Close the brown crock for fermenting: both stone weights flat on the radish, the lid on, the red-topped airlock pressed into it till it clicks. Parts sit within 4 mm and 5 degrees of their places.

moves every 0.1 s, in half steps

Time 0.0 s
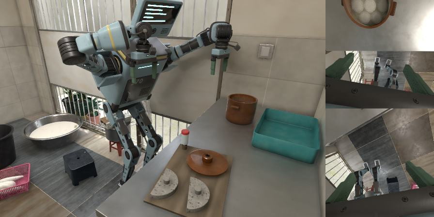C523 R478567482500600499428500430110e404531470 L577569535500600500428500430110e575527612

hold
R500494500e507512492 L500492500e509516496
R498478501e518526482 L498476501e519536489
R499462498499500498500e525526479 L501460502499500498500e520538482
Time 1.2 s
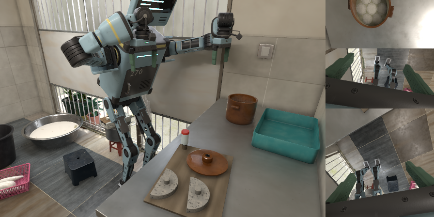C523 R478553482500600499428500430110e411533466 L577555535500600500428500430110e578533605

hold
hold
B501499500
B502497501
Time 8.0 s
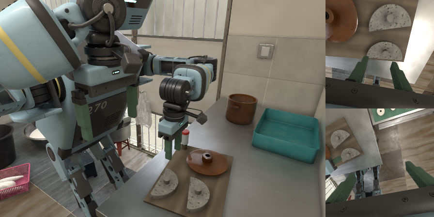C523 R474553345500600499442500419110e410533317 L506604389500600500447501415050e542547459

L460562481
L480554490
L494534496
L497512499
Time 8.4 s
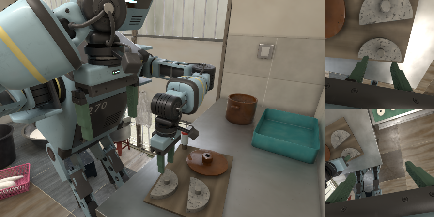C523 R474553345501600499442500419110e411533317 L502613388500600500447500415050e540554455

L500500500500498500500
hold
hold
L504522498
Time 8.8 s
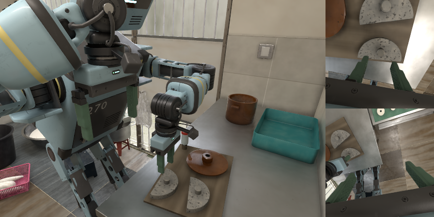C523 R474553345501600499442500419110e411533317 L502613387500600500448500414050e540554455

L505546496
L503558496
L501554497
L502544499e496518502
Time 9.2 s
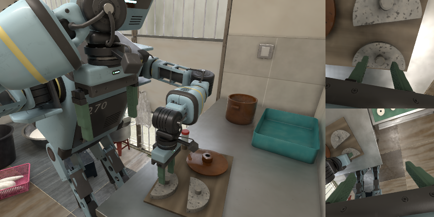C523 R474553345501600499442500419110e411533317 L502625387500600500448500414050e539560454

L502534499498500501460
L500520500498500501460
L500510500500500500460
hold
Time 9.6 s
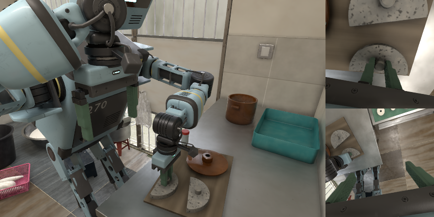C523 R474553345500600499442500419110e410532317 L502629387500600500448500415022e538562455

L500500500
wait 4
L500480500
L501458502500502500500
L507434505500504500500
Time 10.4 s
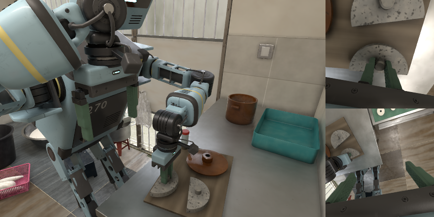C523 R474553345501600499442500419110e410532317 L503625387500600500448500415022e539560455

L515422517500504500500
L531422536500504500500e528454540
L546432555500506500500e537456562
L561450571500506500500e539470581
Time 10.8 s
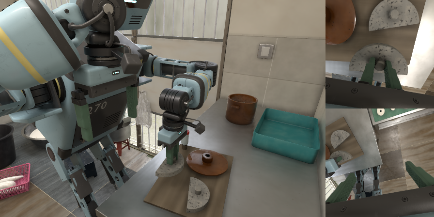C523 R474553345501600500442500419110e411533317 L509610394500600500445500417022e544552463

L568466581500506500500e537482595
L569478584500506500500e531488598
L568480583502506499500e525490599
L568480583503506501500e518490598
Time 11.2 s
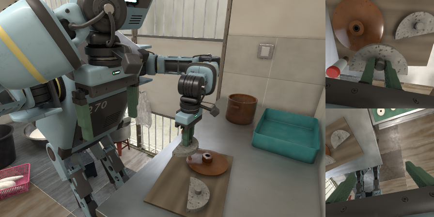C523 R474553345500600499442500419110e410532317 L524604411500600500441500419022e551549484

L570478582e512490599
L568482583500504500500e506492599
L568480583500506500500e498490594
L568480583502506499500
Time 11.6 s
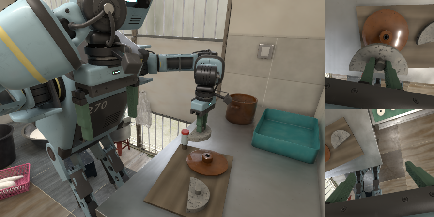C523 R474553345501600499442500419110e410532317 L539600429499600500438499422022e553547506

L568480583502506499500
L570478582500506500500
L571478583500506500500
L569480584502506499500
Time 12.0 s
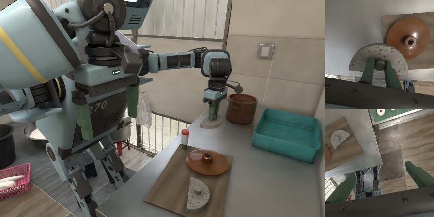C523 R474553345501600499442500419110e410532317 L554596447499600500434499425022e550547524

L568480583502506499500e476494569
L568478581500504500500e476494560
L568478581500504500500e475496554
L568480583500506500500e476498547
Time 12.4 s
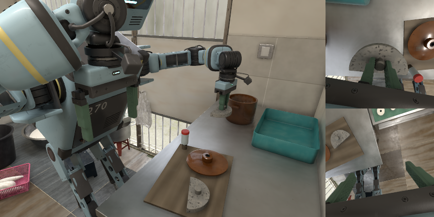C523 R474553345500600500442500419110e411533317 L569592464499600500431500427022e545546537

L570480582501506497500e480496536
L571486583502506499500e481502534
L570482582500506500500e485500525
L568486583500506500500e489498519
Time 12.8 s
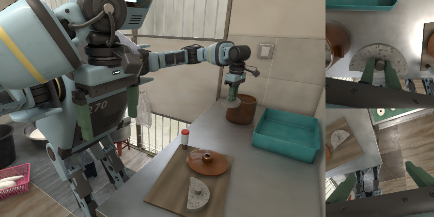C523 R474553345501600499442500419110e410533317 L584588482499600500428500431022e540546545

L568488583502506499500
L568492583502506499500
L568496583500506500500
L566498577499504498500
